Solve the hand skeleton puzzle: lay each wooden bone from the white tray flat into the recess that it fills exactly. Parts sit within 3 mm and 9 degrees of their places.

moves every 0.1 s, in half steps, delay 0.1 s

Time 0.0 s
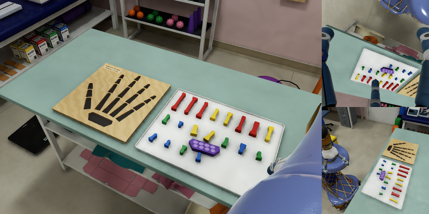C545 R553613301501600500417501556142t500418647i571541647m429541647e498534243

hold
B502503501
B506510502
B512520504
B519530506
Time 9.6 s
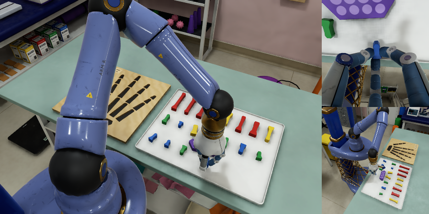C545 R533673367500600500560500420009t500490647i513508648m489506646e471562388

R454488589498506500500e423508515
R447494602500508500500e419518518
R444496612500508500500
R443498610502508500500
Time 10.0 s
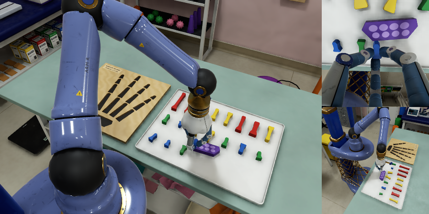C545 R525670382500600499557499418009t500490647i513508648m489506646e456563391

R443500610502508502500
R443498610502508502500e445528510
R443498610500508500500
R443498608502508500500
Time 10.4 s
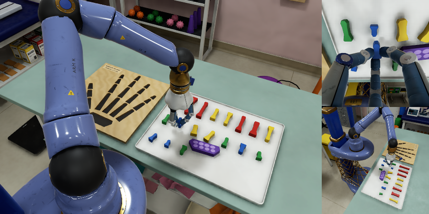C545 R512670409501600499551499414009t500490647i513508648m489506646e442568393

R443498610502508502500
R445500608502508502500
R445500610502508500500e479540517
R444498612502508500500e483544519
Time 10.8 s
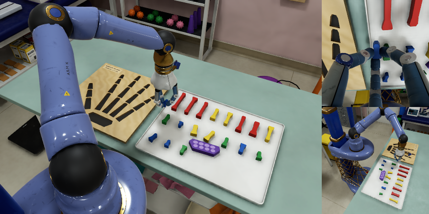C545 R500669432501600499546499411009t500490647i513508648m490506646e434575396

R445498610502508502500i495494497m502499499e493544520
R449500606502508502500
R456508589502506502500
R467514568504504500500
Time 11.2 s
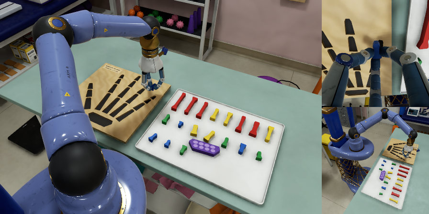C545 R489669452501600499541498409009t500490647i513508648m490506646e432585400

R479522548504504500500
R488526529
R497518512
hold
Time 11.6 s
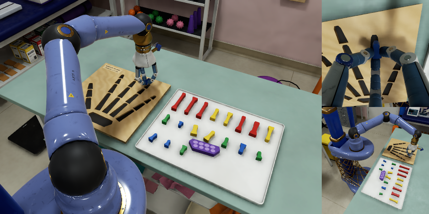C545 R482673466501600499538499408009t500490647i513508648m490506646e434591403

hold
hold
R500508500500504500500
R500514500500508500500
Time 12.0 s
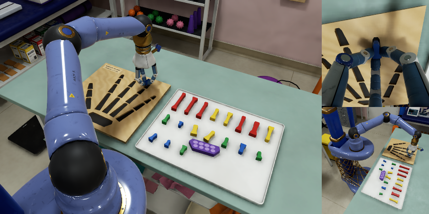C545 R482674466501600500538500408009t500490647i513508648m490506646e434592403

R500518500
R500516498
R500512498
R500508500
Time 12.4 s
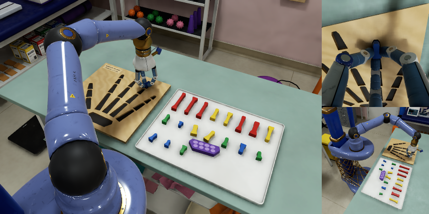C545 R482678466501600500535500406009t500490647i513508648m490506646e434593404

R502504500
hold
R500502500
hold
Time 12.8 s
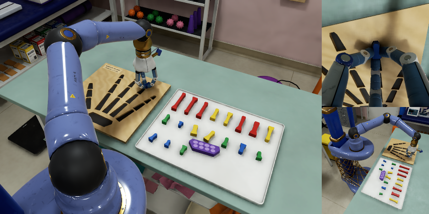C545 R482679466501600500535500406009t500490647i513508647m489506646e434594404

Rt500503499i496496498
Rt500501500i499499500m501500500
Rt500499500i501500500m499500500
Ri501501500m499501500
Rt500498500i502501500m498501500
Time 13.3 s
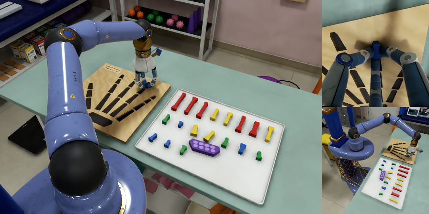C545 R482678466501600500535500406011t500489648i513508648m489506647e434594404

Rt500497500i503501500m497502500
Rt500492500i506503500m495503500
Rt500485499i511506499m491505500
Rt500484499i512506499m493504500
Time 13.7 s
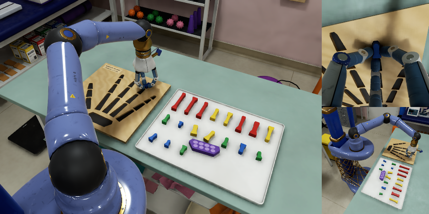C545 R482679466501600500535500406015t500487647i515509647m486508647e434594404

Rt500487499i510505499
R500496500i503501500
R500482500t500501500i497498500
R502468498i497498501
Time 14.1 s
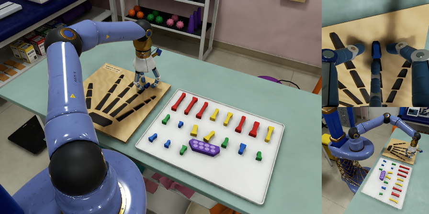C545 R482678466501600500535500406040t500470646i526515646m479512647e434594404

R503466488500490500500t500503501i497498501e491484493
R506472474500478500500t500503501i497499501
R513478453500460500500t500501500i498499499m502499499
R519484433500442500500t500503499i496498498m504498499
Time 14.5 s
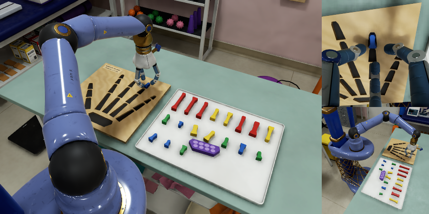C545 R483672463501600500545500411035t500474647i522513647m479512647e433590402

R526492412500426500500t500502500i499499500m499500500
R529498398498414500500
R531500390498408498500m498501501e506434464
R531500390498406498500e516434463
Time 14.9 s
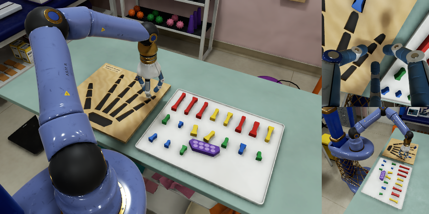C545 R488670446500600501581500441031t500476646i520512647m480511646e432576396

R531500390498406498500e527434462
R533500390496406500500e539434459
R533500390496406500500e547436457
R531500392498408498500e553438454
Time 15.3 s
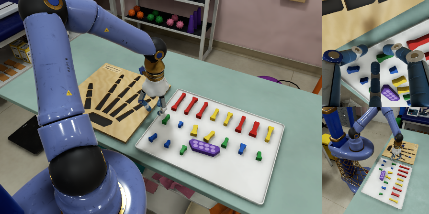C545 R494671423500600501600500506032t500476647i521512647m479512647e437562387

R531500392498408498500e559442452
R531502396498410500500e561450452
R526506412498426500500
R519512431498442500500
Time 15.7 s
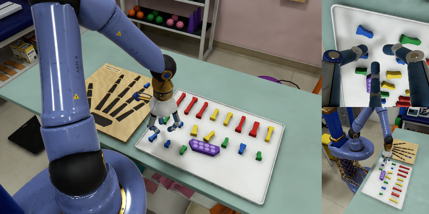C545 R501671398500600501569499572032t500476647i521512647m479512647e450549376

R513518453498460498500
R510522471498476498500
R505514488498488500500
R502504496
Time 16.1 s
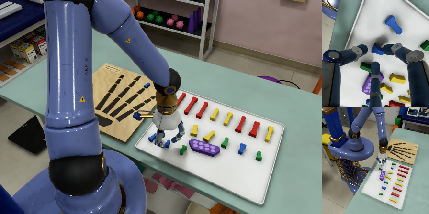C545 R504675389501600500548499588032t500476647i521512647m479512647e458546373

hold
R500500500
R500502500
R500510500
R500518500
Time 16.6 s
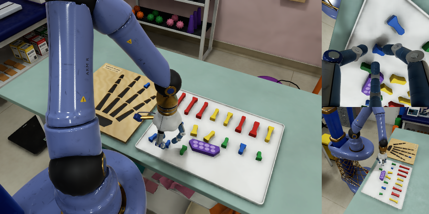C545 R504675389500600500548500588032t500476647i521512647m479512647e459547373

R500520500500502500500
R500516500
R500512500
R500508500
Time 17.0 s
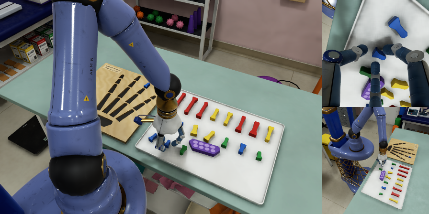C545 R504679389500600500548500588032t500476647i521512647m479512647e461549376

R500504500
hold
hold
Rt500503500i497498500m503498500
Rt500505500i495497500m505497500
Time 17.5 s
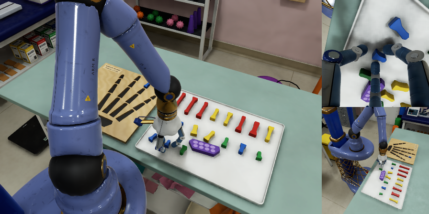C545 R504681389500600500548500588032t500476647i521512647m479512647e462549377

Rt500505500i495497500
Rt500505500i495497500m505497500
Rt500505500i495497500m505497500
Rt500505500i495497500m505497500
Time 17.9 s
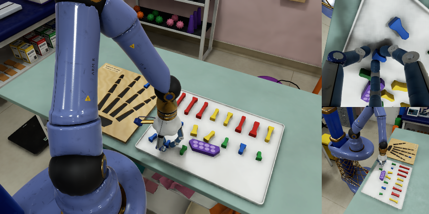C545 R504681389500600500548500588021t500481647i516509647m484509647e462549377

Rt500505500i495497500m505497500
Rt500505500i494497500m505497500
Rt500505500i499500499m501500499
Rt500505500
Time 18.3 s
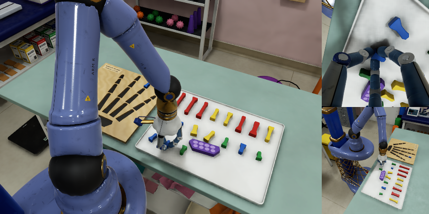C545 R504680389500600500548500588010t500488647i512506648m488506648e462549376

Rt500503498i493497496m507497496
Rt500501498i492496497
hold
Rm506497498
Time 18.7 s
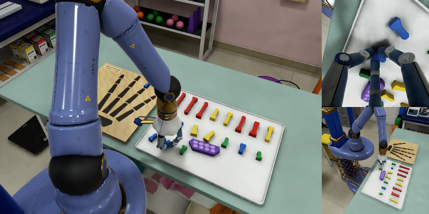C545 R504681389500600500548500588009t500489646i511506647m488506647e462549377

hold
hold
R500482500
R500466502
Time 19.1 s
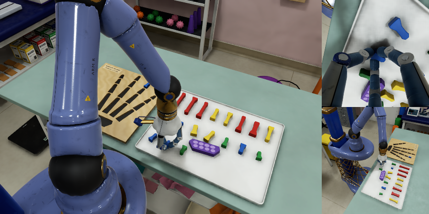C545 R504680389500600500548500588009t500488646i511505647m488505647e462549377

R493462511
R486468527500498500500
R473474550
R461480571500496500500e451510513
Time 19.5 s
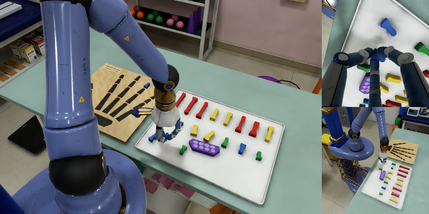C545 R502673393500600500548500588009t500488646i511505647m488505647e457546372

R450488594500496500500e446522526
R443496608500496500500
R440498614500494500500
R438498615500494500500
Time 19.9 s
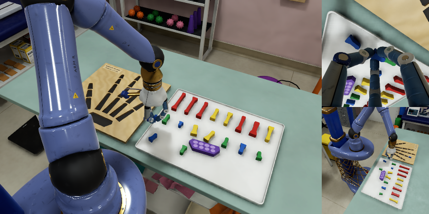C545 R491670413501600499545500589009t500488646i511505647m488505647e446550377

R438498615502496500500
R440498614502496502500e466546536
R438498617502494502500t500503499i494498497m507499497e471552540
R440500614502494502500e477554540
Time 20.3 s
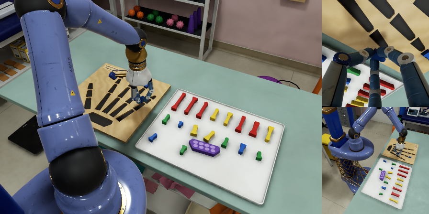C545 R479670435501600499542500591009t500488646i511505647m488505647e437559384

R440500614504494502500
R440500616
R442500616502496500500
R445500610502494500500
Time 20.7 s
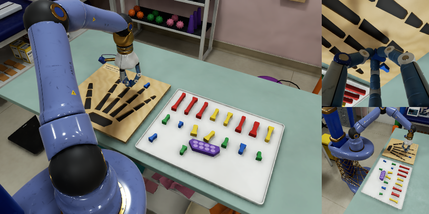C545 R465669462501600499538500592009t500489646i511505647m488506647e434572393

R452506595
R463512575504496502500
R475522550
R486526531
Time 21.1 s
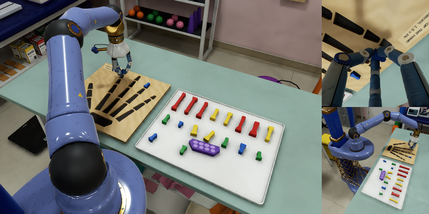C545 R455671480502600499535500594009t500489646i511505647m488506647e437588403

R497518514t500502499i493499497
hold
R502500500
hold
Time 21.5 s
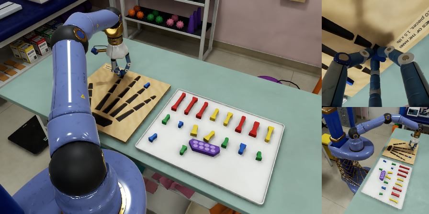C545 R454674483501600500535499594009t500489646i511505647m488506647e438593405

hold
R502508500
R502516500500502500500
R502518500
R500514500
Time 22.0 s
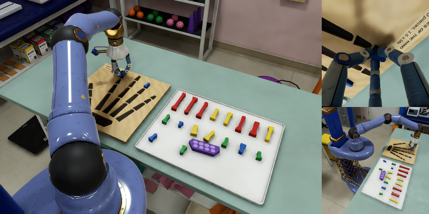C545 R454675483501600500535499594009t500489646i511506647m488506647e439594405

R500510500
R500508500
hold
hold
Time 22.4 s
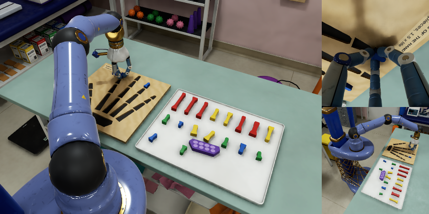C545 R454678483501600500536499593009t500489646i511506647m488506647e439595405

R500502500t500501499i495499498m505499498
Rt500501500i498500500m502499500
Rt500499500i501500500m499500500
Rt500499500i501501500m499501500
Rt500498500i502501500m498501500
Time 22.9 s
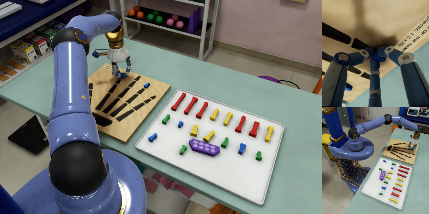C545 R454679483501600501536499593010t500488647i512506648m488506648e439595405

Rt500497500i503502500m497502500
Rt500494500i506504500m495504500
Rt500490500i511507499m490507499
Ri511508499m489507499
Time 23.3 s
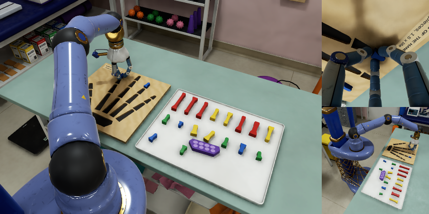C545 R454679483501600501536499593017t500484646i515507647m485508647e439595405

Ri510507499m491506499
Rt500498500i503503500m498502500
Ri499499501m502499501
Ri497498501
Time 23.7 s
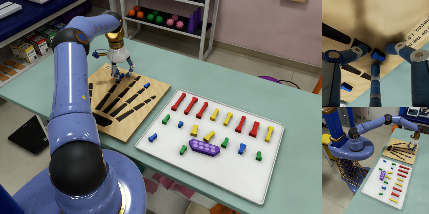C545 R454679483501600500536499593037t500477646i524514646m476514646e439595405

Ri497498500
R500498500i497498500m502499500
R500484500
R502468498500502500500
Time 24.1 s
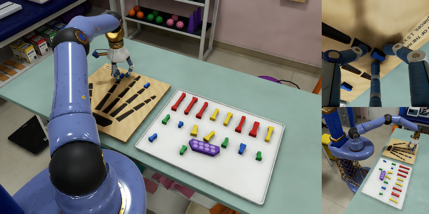C545 R454678483501600500536499593032t500476646i521512646m479512647e439595405

R507464491500510500500e491480493
R515470483500524500500
R528476468500544500500i501500500
R543482453500562500500
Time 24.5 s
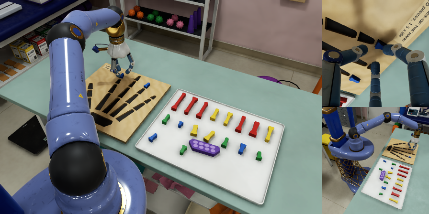C545 R456672480501600501547499588031t500476646i520511647m480512647e437591404

R556490440500582500500
R565496431498596500500e485464479
R569498427498600500500e485472481
R569500427498602500500e491476485
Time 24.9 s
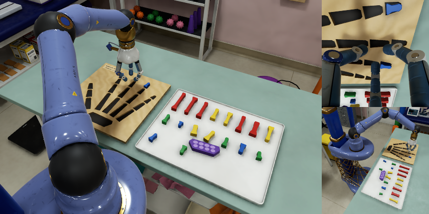C545 R469670467501600501590499543032t500476646i521511647m480512647e434581399

R569500427500600500500e491482487
R569500425498600500500
R569500425498600500500
R569500427498600498500
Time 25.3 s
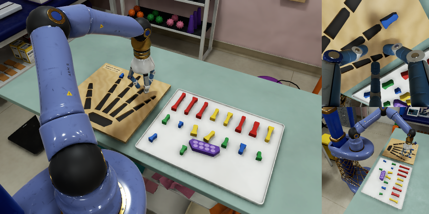C545 R482670453500600501598500479032t500476646i521511647m480512647e433576396

R569500427498602498500e502502502
R567500427498602500500e505508508
R569500427498602500500e511510509
R571502425498602500500e517510511
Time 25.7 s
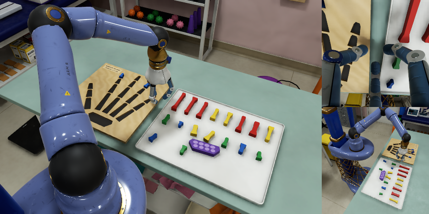C545 R496670438500600501558501418032t500476646i521511647m480512647e434575396

R569502427498600498500e521512513
R563502432498594498500e525514514
R554508442500580500500e525516516
R545514453500564500500e525518516
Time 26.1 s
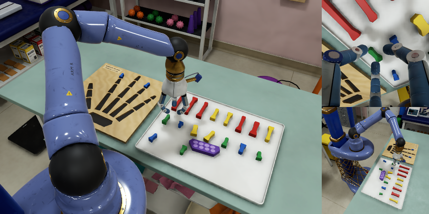C545 R512671420500600500480500402032t500476646i521511647m480512647e439577398

R530520468498544500500e519518513
R517524481498526500500e513518511
R507516491500512498500
hold
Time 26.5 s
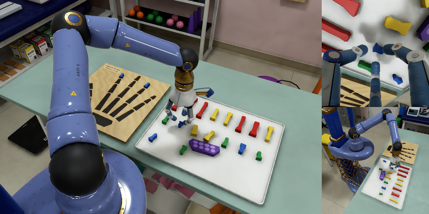C545 R518675414500600500453500412032t500476646i521511647m480512647e443581401

R500500500
hold
R500500500
R498508500
R498518500
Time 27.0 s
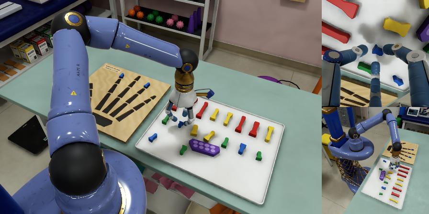C545 R518675414501600500453501412032t500476646i521511647m480512647e443582402

R500520500
R500516500
R500512500500502500500
R500508500
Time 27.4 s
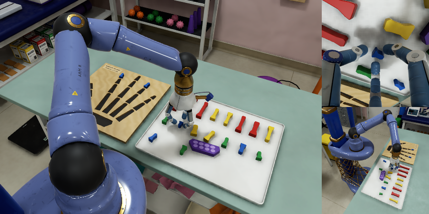C545 R518679414501600500453500412032t500476646i521511647m480512647e444583402

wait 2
R500500498
hold
Rt500503500i497499500m502498500
Rt500505500i495498500m504497500
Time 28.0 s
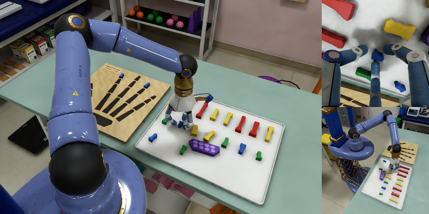C545 R518680414501600500452500412032t500476646i521511647m480512647e444584403

Rm504497500
Rt500505500i495498500m505498500
Rt500505500i496497500m505498500
Rt500505500i496497500m505498500
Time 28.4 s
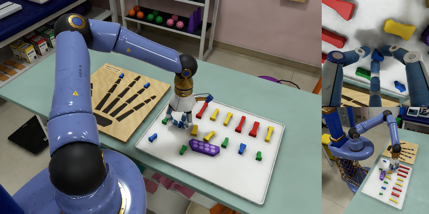C545 R518680414501600500452500412022t500482646i516510647m484509647e444584403

Rt500505500i495497500m505497500
Rt500505500i495498500m505497500
Rt500505500i499500500m501499500
Rt500501500i497499499m503499499
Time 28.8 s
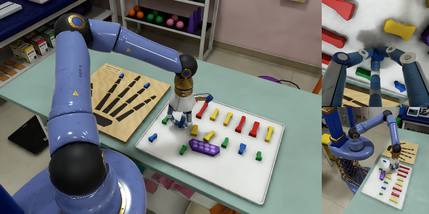C545 R518680414501600500452500412011t500488647i513507647m488507647e444584403

Rt500502499i494497497m506497497
hold
hold
Rt500501499i495498498m505499498
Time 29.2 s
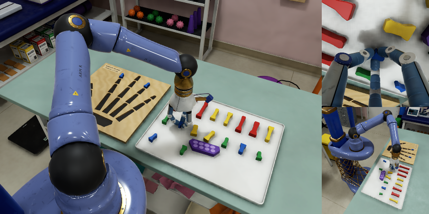C545 R517680414501600500452500412009t500489647i512506647m488506647e444584403

hold
Ri495499498
hold
R500496500
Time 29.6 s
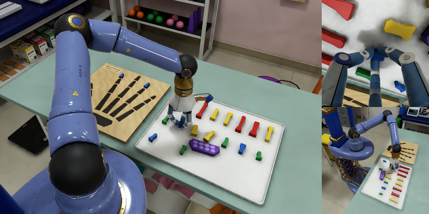C545 R518680414501600500452500412009t500489646i512506647m488506647e444584403

R500482500
R500468502500498500500m505499497
R496468504500488500500
R493476511500476500500e491488493
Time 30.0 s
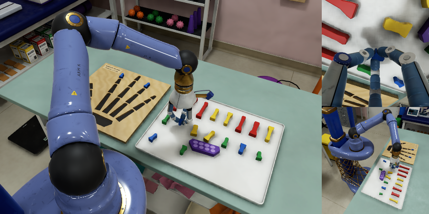C545 R517676414501600500453501412009t500489646i512506647m489506647e443582402

R485482519500458500500e489490493
R478486526498438500500e489486491
R472492534498420500500e491482489
R469496540500408502500e493480486
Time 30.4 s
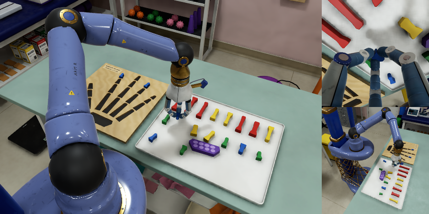C545 R514672419501600499488500401009t500489646i512506647m488506647e441579400

R467496542500402502500m505499498e493480486
R467496540500402500500e495482488
R467498540502404500500e497482490
R465498542502402500500e499482490
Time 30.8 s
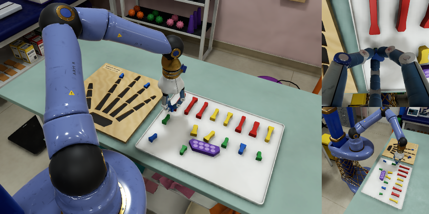C545 R507672428501600499556499417009t500489646i512506647m488506647e440575397

R465498542500402502500e501484492
R465498542500400500500e506488494
R467496542502402500500m505500498e506488494
R467496540502402502500
